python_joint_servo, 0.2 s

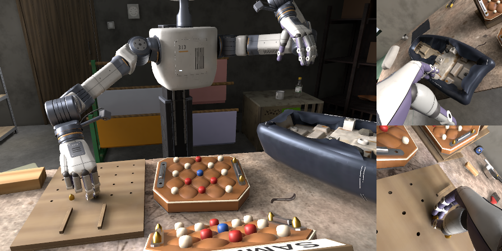R joints 36 55 -19 74 65 -66 -14, 619 -498 34, 0 0 -100, 98 17 0, 6, tips 14 34 126, 24 55 126, 6 55 126, -10 40 66, -22 39 59. L joints 92 45 -59 110 69 -102 56, 540 189 311, 0 0 -100, -100 0 0, 96, tips 15 12 123, 21 -106 124, 4 -106 125, -13 -107 122, -28 -104 102. Torso joints 694. Base. Camera 1253 -477 436, -86 35 -36, 38 92 -2
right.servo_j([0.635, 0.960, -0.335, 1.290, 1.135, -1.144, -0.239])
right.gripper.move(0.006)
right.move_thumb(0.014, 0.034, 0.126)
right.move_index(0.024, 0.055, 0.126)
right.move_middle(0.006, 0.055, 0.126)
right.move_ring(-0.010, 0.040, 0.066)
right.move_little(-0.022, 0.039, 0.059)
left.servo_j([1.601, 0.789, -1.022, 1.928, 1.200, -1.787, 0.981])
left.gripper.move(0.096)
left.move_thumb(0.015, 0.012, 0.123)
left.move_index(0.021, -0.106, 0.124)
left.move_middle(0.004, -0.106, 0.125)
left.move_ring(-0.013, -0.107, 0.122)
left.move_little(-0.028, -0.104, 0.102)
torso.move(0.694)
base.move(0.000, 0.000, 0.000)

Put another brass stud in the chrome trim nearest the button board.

right.servo_j([0.635, 0.959, -0.335, 1.287, 1.135, -1.143, -0.241])
right.gripper.move(0.000)
right.move_thumb(0.015, 0.046, 0.123)
right.move_index(0.023, 0.051, 0.125)
right.move_middle(0.006, 0.054, 0.124)
right.move_ring(-0.010, 0.040, 0.064)
right.move_little(-0.021, 0.039, 0.057)
left.servo_j([1.602, 0.786, -1.023, 1.925, 1.199, -1.786, 0.980])
